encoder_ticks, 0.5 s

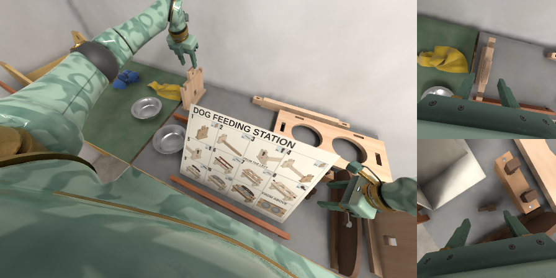R joints 46 72 -64 118 -127 74 -49, 383 -296 73, 10 26 -96, 95 -32 1, 74. L joints 83 40 -62 59 -144 103 -19, 649 379 227, 27 -1 -96, -2 -100 0, 51. Torso joints 352. Base. Camera 124 30 574, 48 23 -84, 43 -90 0
2572,2866,1321,3393,606,2890,1491,74,2989,2506,1340,2715,407,3216,1833,51,352,0,0,2048

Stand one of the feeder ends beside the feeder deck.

2572,2865,1321,3392,606,2890,1490,74,2972,2488,1345,2681,411,3182,1831,51,352,0,0,2048
